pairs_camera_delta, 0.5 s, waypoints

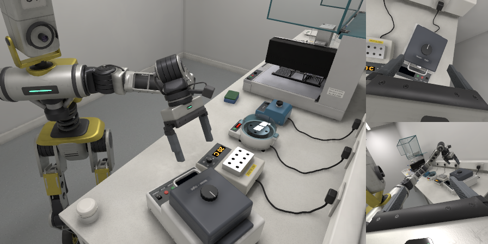R -524 -78 599, 92 -16 36, 37 63 -68, 110. L 32 64 666, 31 93 21, -66 37 -66, 110. Camera 743, 1 -82 -58

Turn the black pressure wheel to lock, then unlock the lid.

done
